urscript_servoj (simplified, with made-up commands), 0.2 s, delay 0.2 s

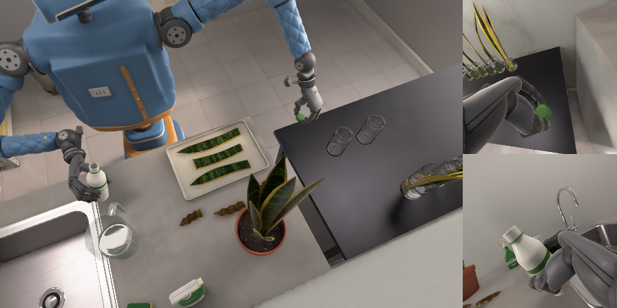R joints 42 51 -80 136 -40 -67 150, 455 -100 270, 62 71 -33, 78 -53 34, 37, tips 16 17 123, 26 69 125, 6 73 125, -15 76 121. L joints 14 115 -58 96 132 -15 4, 329 654 187, -2 -25 -97, -83 -54 16, 23, tips 16 -23 124, 25 -64 125, 6 -61 124, -14 -43 56. Torso joints 394. Camera 893 224 1134, -45 11 -89, 27 96 -1
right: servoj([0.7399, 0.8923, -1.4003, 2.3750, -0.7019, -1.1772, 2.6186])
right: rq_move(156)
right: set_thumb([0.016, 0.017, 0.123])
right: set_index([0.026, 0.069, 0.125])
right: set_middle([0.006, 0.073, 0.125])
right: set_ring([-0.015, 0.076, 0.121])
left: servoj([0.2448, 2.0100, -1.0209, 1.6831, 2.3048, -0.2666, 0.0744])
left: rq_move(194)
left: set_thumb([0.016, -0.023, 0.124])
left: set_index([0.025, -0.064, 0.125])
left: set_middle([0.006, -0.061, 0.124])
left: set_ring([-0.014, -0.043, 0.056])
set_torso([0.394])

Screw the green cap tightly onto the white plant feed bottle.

right: servoj([0.7404, 0.8915, -1.4004, 2.3746, -0.7006, -1.1781, 2.6172])
right: rq_move(196)
right: set_thumb([0.019, 0.048, 0.115])
right: set_index([0.025, 0.051, 0.120])
right: set_middle([0.006, 0.062, 0.122])
right: set_ring([-0.015, 0.073, 0.120])
left: servoj([0.4775, 1.9861, -1.0703, 1.6081, 2.4943, -0.5914, -0.1248])
left: rq_move(234)
left: set_thumb([0.019, -0.047, 0.117])
left: set_index([0.024, -0.051, 0.120])
left: set_middle([0.006, -0.052, 0.120])
left: set_ring([-0.013, -0.043, 0.056])
